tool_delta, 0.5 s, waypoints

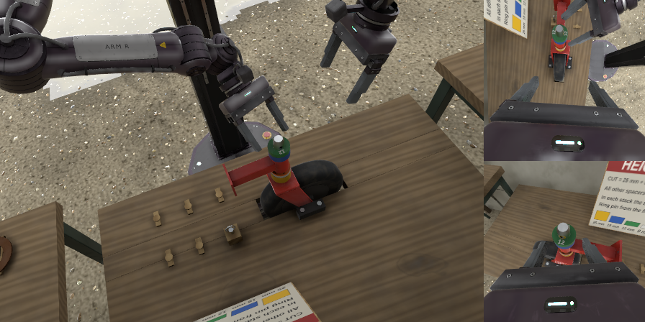R -17 597 434, 46 68 -57, -78 0 -63, 70. L 129 485 478, -32 94 -11, -33 0 95, 100. Base. Camera 1614, -11 84 53, 99 13 0

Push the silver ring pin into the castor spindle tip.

R483514474496494513464 L499501499500500500500
